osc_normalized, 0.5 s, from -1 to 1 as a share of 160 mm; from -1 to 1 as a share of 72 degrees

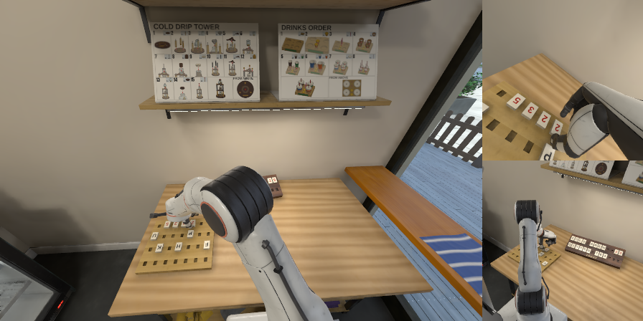R 588 374 59, 2 0 -100, 100 0 2, 27, tips 21 33 177, 21 101 178, 9 61 105, -14 57 94, -30 56 85. Base. Camera 30 152 805, 82 -6 -56, -7 -100 0

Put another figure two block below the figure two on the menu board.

[0.002, -0.016, -0.055, 0.000, 0.000, 0.000, 0.63, 0.005, 0.009, 0.000, 0.001, -0.002, 0.001, 0.001, 0.003, 0.000, 0.000, 0.000, 0.002, -0.003, -0.001, 0.008, 0.000, 0.000, 0.000]
